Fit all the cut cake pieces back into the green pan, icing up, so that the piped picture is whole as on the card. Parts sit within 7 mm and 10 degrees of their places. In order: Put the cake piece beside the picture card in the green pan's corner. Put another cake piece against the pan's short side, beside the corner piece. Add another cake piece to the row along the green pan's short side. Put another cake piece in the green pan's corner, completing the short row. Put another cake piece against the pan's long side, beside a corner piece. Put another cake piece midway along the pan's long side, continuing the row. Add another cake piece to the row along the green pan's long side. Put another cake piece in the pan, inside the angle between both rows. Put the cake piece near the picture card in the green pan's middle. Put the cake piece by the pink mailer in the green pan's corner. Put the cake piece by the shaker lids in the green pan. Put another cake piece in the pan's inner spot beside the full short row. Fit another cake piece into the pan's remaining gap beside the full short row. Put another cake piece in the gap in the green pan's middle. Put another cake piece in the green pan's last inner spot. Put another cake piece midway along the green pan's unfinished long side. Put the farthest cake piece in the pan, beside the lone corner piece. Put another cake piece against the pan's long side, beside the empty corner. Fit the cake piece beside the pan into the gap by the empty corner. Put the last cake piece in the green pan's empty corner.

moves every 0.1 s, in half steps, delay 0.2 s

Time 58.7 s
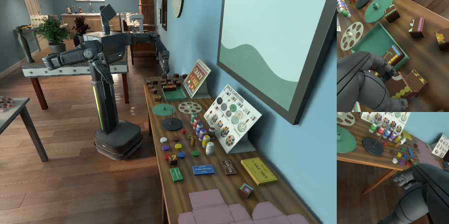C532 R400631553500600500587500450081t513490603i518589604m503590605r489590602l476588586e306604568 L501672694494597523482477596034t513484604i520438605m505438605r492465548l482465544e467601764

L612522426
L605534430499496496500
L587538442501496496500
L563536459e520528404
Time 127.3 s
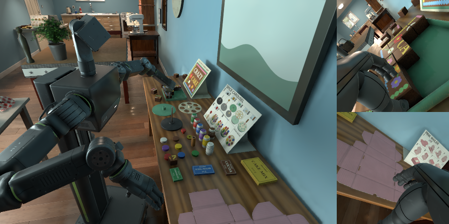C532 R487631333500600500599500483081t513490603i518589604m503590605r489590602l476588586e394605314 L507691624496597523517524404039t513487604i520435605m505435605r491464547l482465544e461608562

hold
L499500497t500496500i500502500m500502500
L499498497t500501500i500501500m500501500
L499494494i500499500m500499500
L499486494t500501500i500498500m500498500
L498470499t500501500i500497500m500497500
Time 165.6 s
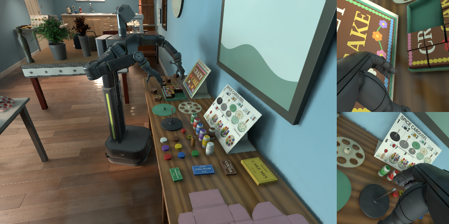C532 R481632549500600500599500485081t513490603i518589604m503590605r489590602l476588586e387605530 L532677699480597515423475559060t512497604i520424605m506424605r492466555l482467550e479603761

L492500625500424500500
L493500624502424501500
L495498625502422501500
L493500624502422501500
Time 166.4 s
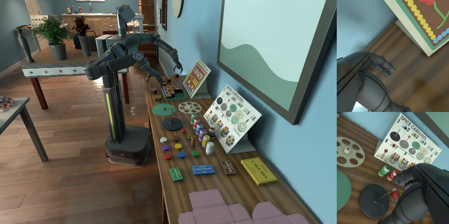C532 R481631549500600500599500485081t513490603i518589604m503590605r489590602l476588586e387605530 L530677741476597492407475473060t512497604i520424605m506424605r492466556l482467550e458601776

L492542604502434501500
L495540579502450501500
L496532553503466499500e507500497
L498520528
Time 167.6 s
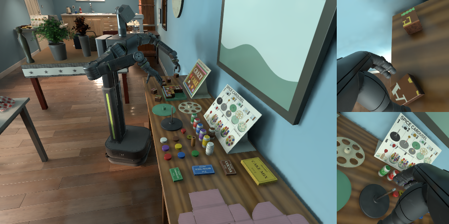C532 R481631549500600500599500485081t513490603i518589604m503590605r489590602l476588586e388605530 L528690763482597482431475432054t513494605i520427606m505426605r492466556l482467550e457603776

L497524501t500496500i500503500m500503500l500500499
Lt500504500i500499500m500500501r500500501l500500501
L497502501t500503500
Lm500499500
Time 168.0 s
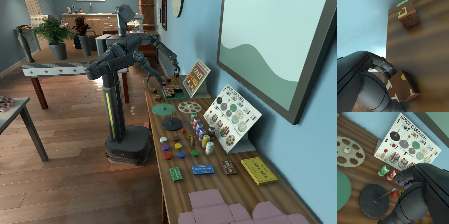C532 R481631549500600500599500485081t513490603i518589604m503590605r489590602l476588586e388605530 L528694763482597482432475432050t513491605i520429605m505428605r492466555l482467549e459605775

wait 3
L498498499
hold
hold
Lt500495500i500505500m500505500
L498500499
Lt500495500m500505500
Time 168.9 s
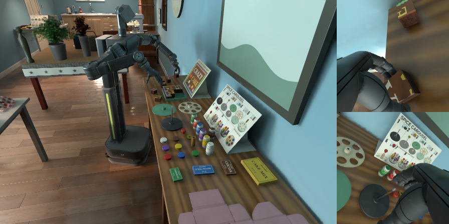C532 R481631549500600500599500485081t513490603i518589604m503590605r489590602l476588586e388605530 L528694763483597482432475431053t513493605i520428605m505428605r492466555l482467550e459605775

Lt500496500i500505500m500505500
Lt500496500i500505500m500505500
Lt500496500i500505500m500505500
Lt499500500i500501500m500501500
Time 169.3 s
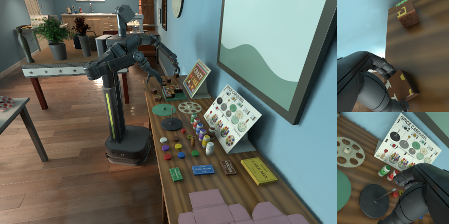C532 R481631549500600500599500485081t513490603i518589604m503590605r489590602l476588586e388605530 L528694762483597482432475431040t513488605i520435605m505435605r492466555l482467550e459605775

Lt500495499i500502499m500502499
Lt501491499i500503500m500503499r500500497l500500498
Ll501500498
L498486499t501491499i500505500m500505499
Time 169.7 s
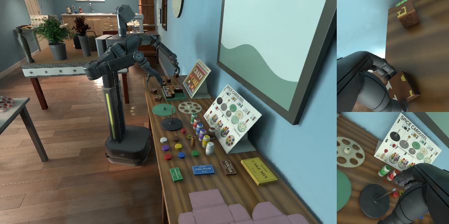C532 R481631549500600500599500485081t513490603i518589604m503590605r489590602l476588586e388605530 L528694762483597482432475431038t513487604i520436605m505436605r492466555l482467550e459605775

L498464499r500500498l501500498
L498434496500502500500i499506499m500506499r500500498
L498406489500506500500t500492499r500500498l500500498
L497396469500518500500
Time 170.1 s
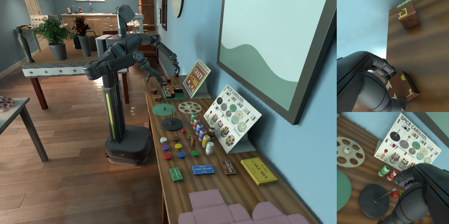C532 R481631549500600500599500485081t513490603i518589604m503590605r489590602l476588586e388605530 L528689762482597482431475432035t513485604i520437606m505437605r492466552l483467547e457603776

L497406440500532500500m500504499r500500498l500500498
L498432407500550500500
L498462378500564500500
L498484361499574502500
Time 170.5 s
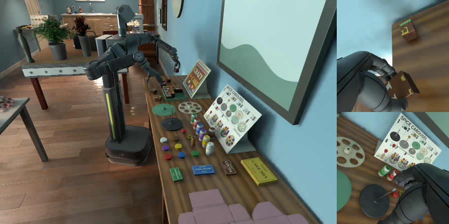C532 R480631549500600500599500485081t513490603i518589604m503590605r489590602l476588586e388605530 L528673754480597486421476444034t513485604i519438605m505438605r492467550l482467545e454600778

L496496352499578502500i500504499r500499499l500499499e550500476
L494498349499580502500e560498468
L493498350500580500500
L493498350498580499500
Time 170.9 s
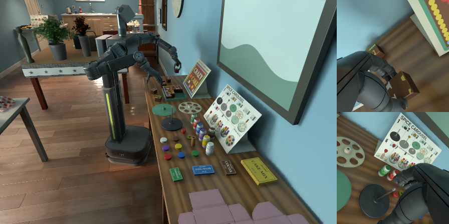C532 R481631549500600500599500485081t513490603i518589604m503590605r489590602l476588586e388605530 L528672729475597497405475484034t513485604i520438605m505438605r492466549l482466544e461600774

L493500350498578499500r500499499l500499499
L494500349497578501500
L493500350497578501500e577508429
L493498350497580501500e579500419
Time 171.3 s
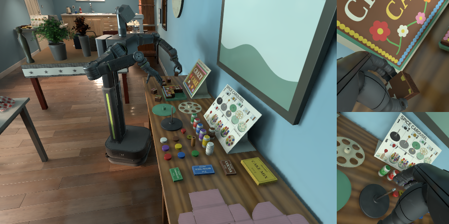C532 R481631549500600500599500485081t513490603i518589604m503590605r489590602l476588586e388605530 L527672707476597507406475524034t513484604i520438605m505438605r492465548l482466543e474601766

L493498350498580499500
L493502350498580499500
L492512352498578499500
L491524356498576499500
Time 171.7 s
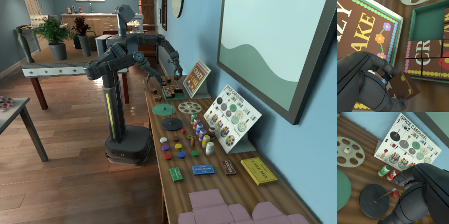C532 R481632549500600500599500485081t513490603i518589604m503590605r489590602l476588586e387605530 L527672681481597517428474564033t513484604i520438605m505438605r492465548l482465543e487602751

L492534366498572499500
L492536388498560499500
L495534419498542499500e522522421
L497524452498526499500
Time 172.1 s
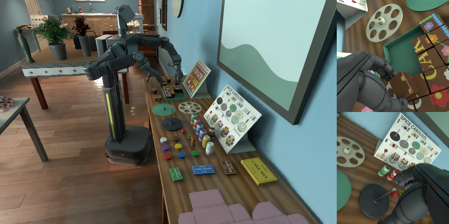C532 R481632549500600500599500485081t513490603i518589604m503590605r489590602l476588586e387605530 L526677655491597525467474591033t513484604i520438605m505438605r492465548l482465543e496607732

L497514479
hold
hold
hold
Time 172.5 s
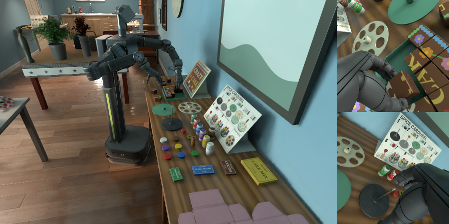C532 R481632549500600500599500485081t513490603i518589604m503590605r489590602l476588586e387605530 L526680649494597525478474594033t513484604i520438605m505438605r492465548l482465543e498608725

hold
L499514502498500499500
L499530504
L499544504
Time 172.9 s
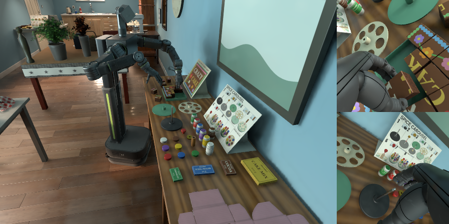C532 R481632549500600500599500485081t513490603i518589604m503590605r489590602l476588586e387605530 L526681648495597525478475594033t513484604i520438605m505438605r492465548l482465543e498609725

L498548503
L494542505
L490532508
L490520508
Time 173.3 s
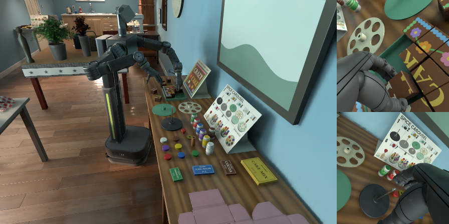C532 R481632549500600500599500485081t513490603i518589604m503590605r489590602l476588586e387605530 L526689649494597524478475594033t513484604i520438605m505438605r492465548l482465543e497613724

hold
L495504504
L498504503t502492499i500504500m500504499r499499500
hold
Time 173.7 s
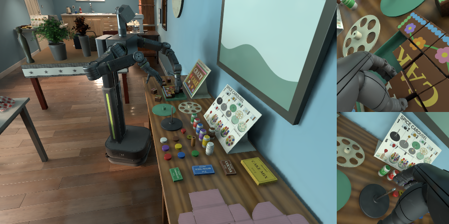C532 R480632549500600500599500485081t513490603i518589604m503590605r489590602l476588586e387605530 L525691649495597524478475594033t512484604i520438605m505438605r492465548l482465543e497615724

hold
hold
L499498502t501494499m500503499
L498496499t500498500i500501500m500501500
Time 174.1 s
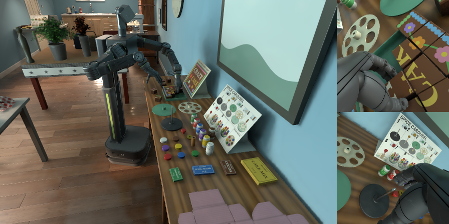C532 R481632549500600500599500485081t513490603i518589604m503590605r489590602l476588586e387605530 L525692650495597524478475594033t513484604i520438606m506438605r491464548l482465543e497615724

L498492499t500501500i500499500m500499500
L498486499t500501500i500498500m500498500
L499474502t500502500i500498500m500498500
L496460509t500503500i500497500m500497500
L487438523t500507500i500492500m500493500r500502502l500502502e500462532
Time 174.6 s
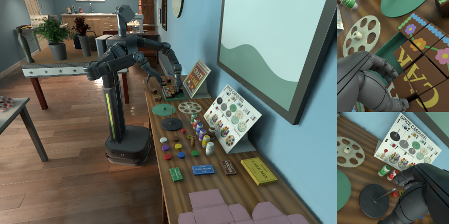C532 R481632549500600500599500485081t513490603i518589604m503590605r489590602l476588586e387605530 L525689649495597524478475594037t513486604i520436606m506436605r491464548l482465543e497614724

L474424538t499510500i500489500m500489500r500501503l500502505e495452550
L455436563499498502500r501502504
L439460587r500501505l501500502
L428482603501498503500l501500501
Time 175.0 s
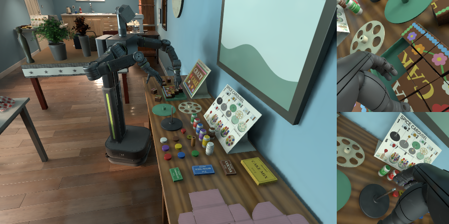C532 R481632549500600500599500485081t513490603i518589604m503590605r489590602l476588586e387605530 L521679655495597524477476594055t513495605i520427606m506427605r491466551l482467547e496607733

L420494610501498503500r500499503l501500501
L418508614r500500502
L417520615501498503500l500500501
L421534609l500500502e422498590
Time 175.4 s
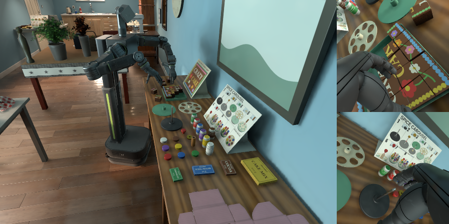C532 R481632549500600500599500485081t513490603i518589604m503590605r489590602l476588586e387605530 L508677673495597523476476594059t512497604i520425606m506425605r492466555l482467548e486605752

L426544598501498503500
L443542573
L461536551
L479522527
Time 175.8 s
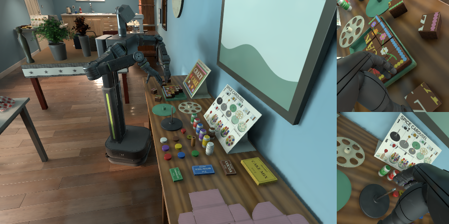C532 R480631549500600500599500485081t513490603i518589604m503590605r489590602l476588586e387605530 L495684690494597523475476594059t512497604i520425606m506425605r492467555l482467550e473605766

hold
hold
hold
hold
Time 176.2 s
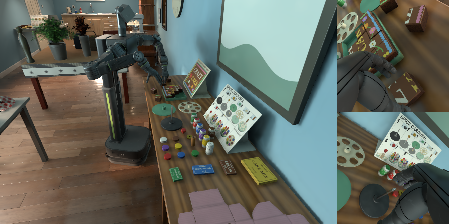C532 R481632549500600500599500485081t513490603i518589604m503590605r489590602l476588586e388605530 L494686693493597523475476594059t512497604i520425606m506425605r492467555l482467550e470606768

L497520501503498499500
L497538501
L497546501
L498540499
L499524502
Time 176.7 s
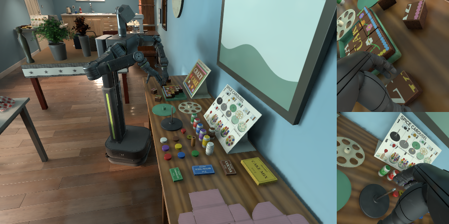C532 R481631549500600500599500485081t513490603i518589604m503590605r489590602l476588586e388605530 L494691693493597525475474593059t512497604i520425606m506425605r492467555l482467550e472608766

hold
L499502502
hold
hold
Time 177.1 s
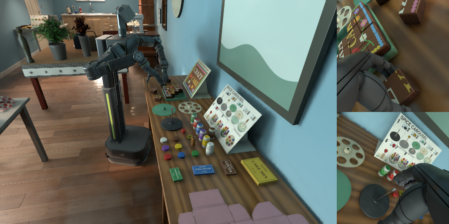C532 R481631549500600500599500485081t513490603i518589604m503590605r489590602l476588586e387605530 L494694693493597525475475593059t512497604i520425606m506425605r492467555l482467550e472610766

Lt500495500i500503500m500505500
hold
Lt500495500m500505500
Lt500495500i500503500m500505500
Lt500495500i500503500m500505500
Li500504500m500505500
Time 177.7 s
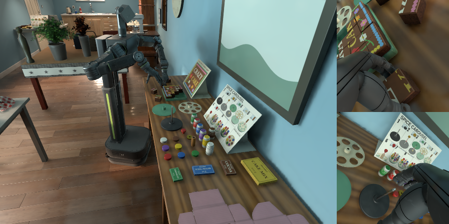C532 R481632549500600500599500485081t513490603i518589604m503590605r489590602l476588586e388605530 L494694693493597525475475593050t512492604i520428606m506430605r492467555l482467550e472610766

Lt500501500i500504500m499500500
Lt500501500i500504500
Li500505500
Li500506500
Lt500495500i500502500m500502500
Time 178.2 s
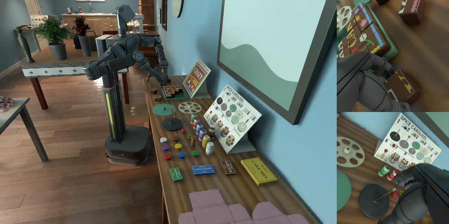C532 R481632549500600500599500485081t513490603i518589604m503590605r489590602l476588586e388605530 L494694693493597525475475593046t512491605i520433606m505432605r492467555l482467550e472610766

Lt501489499i499502499m500505499r500500498l500500498
L497486501l501500498
L497466501t501490499i499505499m500505499r500500497
L501436496i500506499l501500498
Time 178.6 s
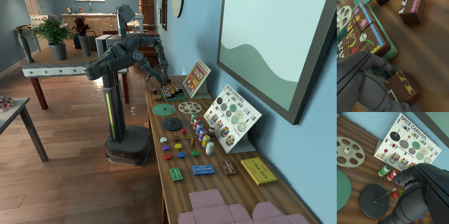C532 R481631549500600500599500485081t513490603i518589604m503590605r489590602l476588586e388605530 L494694693493597525475474593043t512489604i520434606m505434605r492467555l482467549e472610766

L504406491r500500498
L515396474500502500500r500500498l500500498
L530406448500504500500e540462474
L548434419500506500500r500500498l500500498
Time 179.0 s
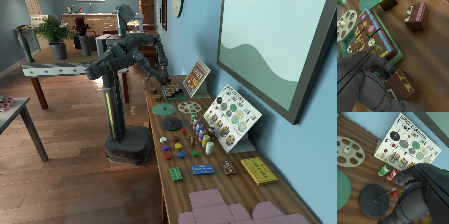C532 R481631549500600500599500485081t513490603i518589604m503590605r489590602l476588586e387605530 L494683692494597524474475593040t513488604i520435605m505435605r492467552l483467547e471605768

L564464396502506501500
L572484380500508500500
L575494375500508500500t500492499i499506500m500505499r500499498l500499499
L575502372498508499500
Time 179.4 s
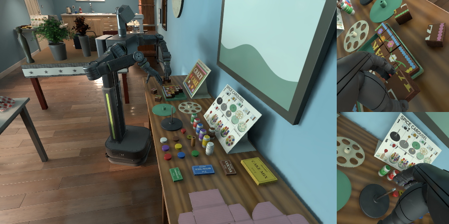C532 R481632549500600500599500485081t513490603i518589604m503590605r489590602l476588586e388605530 L505672675494596525478474594039t513487604i520435605m505435605r492467550l482467545e485602754

L575510372499508497500
L572524377499508497500e548520368
L569534385498508496500
L558538404
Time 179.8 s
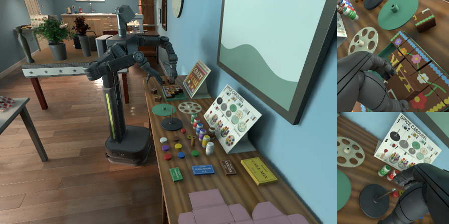C532 R481631549500600500599500485081t513490603i518589604m503590605r489590602l476588586e388605530 L517673655495596526483473595038t512487604i520436606m505436605r492466548l482466544e497605731

L542536432497504498500
L524524461
L511514483
hold
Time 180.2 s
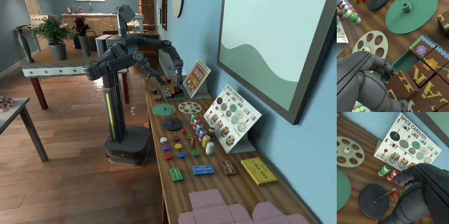C532 R481632549500600500599500485081t513490603i518589604m503590605r489590602l476588586e387605530 L527679639495596526486474595038t512487604i520436606m505436605r492466548l482466544e499610715

hold
hold
hold
hold
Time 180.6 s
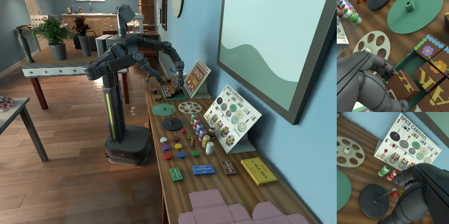C532 R481632549500600500599500485081t513490603i518589604m503590605r489590602l476588586e387605530 L528680638496597525486475596038t512487604i520436606m505436605r492466548l482466544e499610714

hold
L498498506
hold
hold
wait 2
